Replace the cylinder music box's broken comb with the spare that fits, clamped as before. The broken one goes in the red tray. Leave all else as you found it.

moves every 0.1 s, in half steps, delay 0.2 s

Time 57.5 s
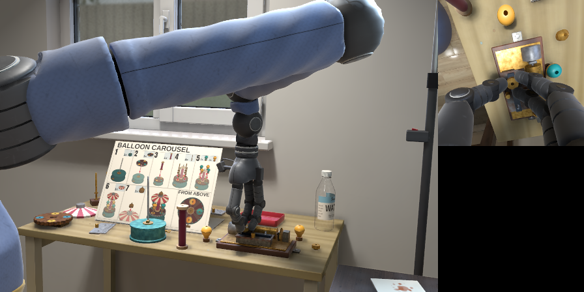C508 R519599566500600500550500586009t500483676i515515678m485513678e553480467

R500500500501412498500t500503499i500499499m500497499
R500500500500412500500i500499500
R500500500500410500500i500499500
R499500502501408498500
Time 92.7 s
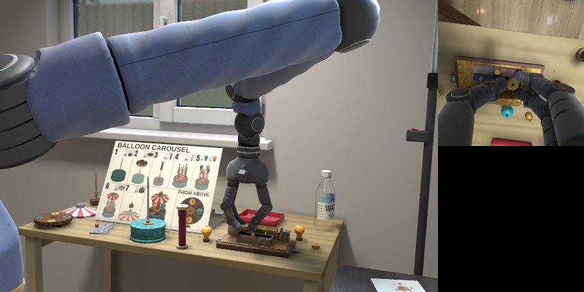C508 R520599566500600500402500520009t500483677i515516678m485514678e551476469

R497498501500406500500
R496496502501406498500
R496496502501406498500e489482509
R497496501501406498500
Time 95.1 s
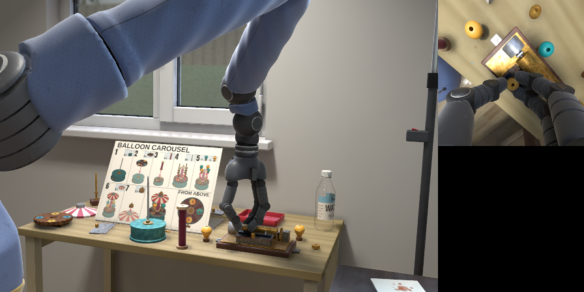C508 R519598566500600500592500539009t500483677i515516678m485514678e536449476

Re509514497
hold
hold
hold
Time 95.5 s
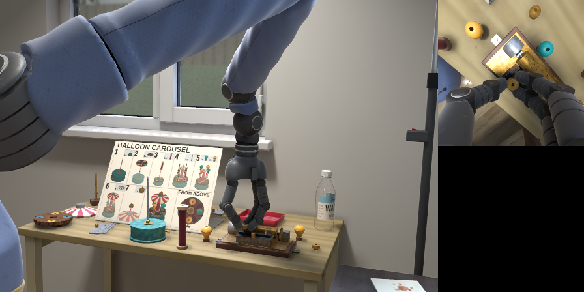C508 R519598566500600500592500539009t500483677i515516678m485514678e538452474

R498476499501504498500t500507497i500495498m500496498e512510489
R502458497500510500500t500505498i500497499m500498499e525520474
R517462490500526500500e539542464
R530476484500544500500i500496499m500497499e548564460
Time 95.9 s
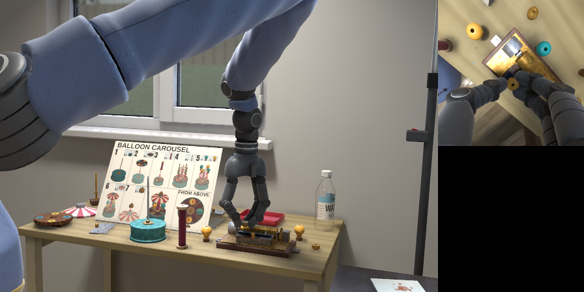C508 R519595566500600500593500537009t500483677i515516678m485514678e539452473

R541486479499558502500i500495498m500496499e555582455
R547490476499564502500e545574458
R551494474498568499500e531548461
R548494475498566499500e521526466
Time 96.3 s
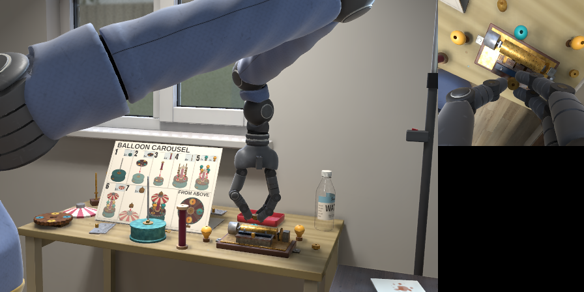C508 R526591562499600500600501502010t500483677i515516678m485515678e549464463

R547494476498566499500
R551498474498568499500
R551502474500568500500
R548502475500566500500
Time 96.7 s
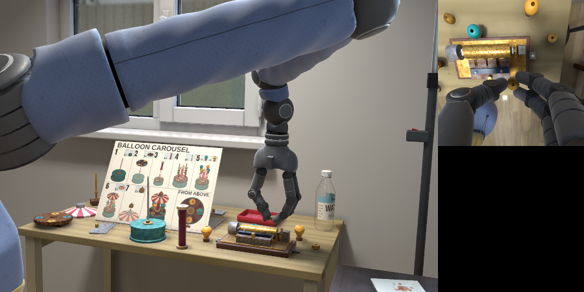C508 R536590557500600500591500458010t500483677i515516678m485515678e554471454

R547506476500566500500e512520475
R544512477498566499500e510518478
R543522479498568499500e511528483
R537532481500566500500e512534486
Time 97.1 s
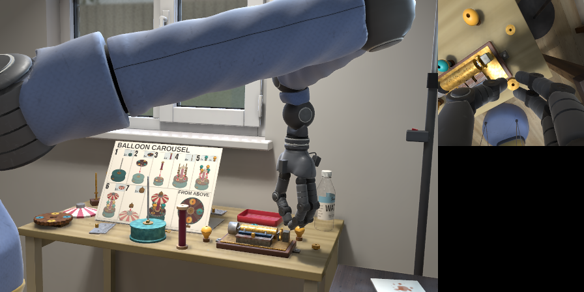C508 R548591552499600500558501418010t500483677i515516678m485515678e558476447

R522542488500566500500
R509548494500564500500
R501544498499558497500
R498536499501548498500
